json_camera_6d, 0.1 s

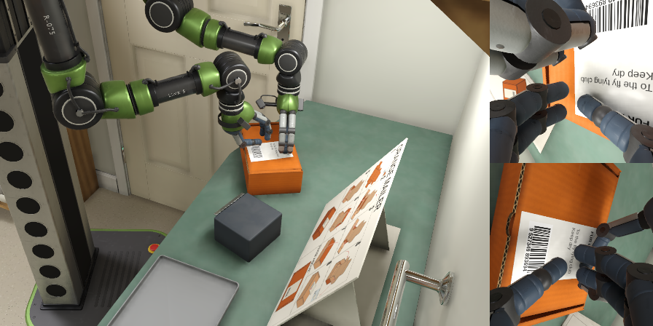R 41 -67 1342, 53 40 74, 67 -74 -8, 7, tips 0 -13 146, 12 11 147, -12 11 147. L 108 -41 1352, -6 99 -9, 2 10 100, 8, tips 0 14 146, 12 -11 147, -12 -11 147. Base. Camera 908, 2 -78 -62
{"right": {"position": [0.041, -0.067, 1.342], "rotation": [-0.518, -0.540, 0.663, 0.669, -0.739, -0.080], "gripper": 0.007, "thumb": [0.000, -0.013, 0.146], "index": [0.012, 0.011, 0.147], "middle": [-0.012, 0.011, 0.147]}, "left": {"position": [0.108, -0.041, 1.352], "rotation": [-0.998, -0.053, 0.029, 0.024, 0.096, 0.995], "gripper": 0.008, "thumb": [0.000, 0.014, 0.146], "index": [0.012, -0.011, 0.147], "middle": [-0.012, -0.011, 0.147]}, "base": [0.000, 0.000, 0.000]}

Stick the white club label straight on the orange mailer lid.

{"right": {"position": [0.044, -0.056, 1.357], "rotation": [-0.533, -0.535, 0.655, 0.662, -0.746, -0.070], "gripper": 0.006, "thumb": [0.000, -0.012, 0.145], "index": [0.012, 0.012, 0.147], "middle": [-0.012, 0.012, 0.147]}, "left": {"position": [0.108, -0.038, 1.353], "rotation": [-0.998, -0.055, 0.027, 0.021, 0.095, 0.995], "gripper": 0.014, "thumb": [0.000, 0.020, 0.148], "index": [0.012, -0.011, 0.147], "middle": [-0.012, -0.011, 0.147]}, "base": [0.000, 0.000, -0.001]}
